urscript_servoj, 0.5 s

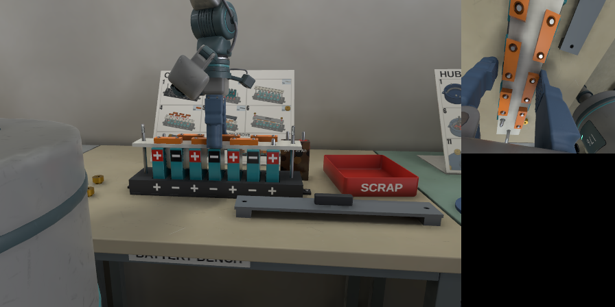R joints 39 42 107 -5 37 -111, 416 -327 919, -11 3 -99, -97 23 11, 67. Torso joints 264. Base. Camera -311 -275 1079, 96 -11 -25, -12 -99 -1
servoj([0.6791, 0.7260, 1.8682, -0.0828, 0.6482, -1.9460])
rq_move(64)
set_torso([0.264])
set_base([0.000, 0.000, 0.0000])

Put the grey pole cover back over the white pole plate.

servoj([0.7367, 0.6678, 1.8746, -0.0799, 0.6852, -2.0090])
rq_move(67)
